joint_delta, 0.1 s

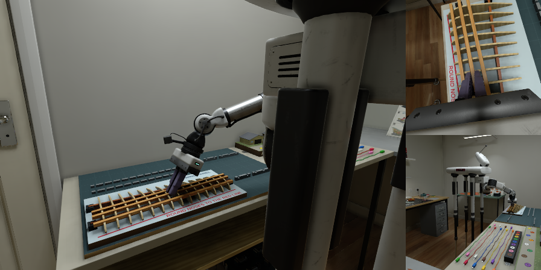R joints 66 108 -101 137 -65 41 143, 565 119 69, -3 53 -85, 100 5 0, 7. Torso joints 643. Base. Camera -5 346 388, 84 -49 -24, -51 -86 0

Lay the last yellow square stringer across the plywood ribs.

R495503497500498501505493
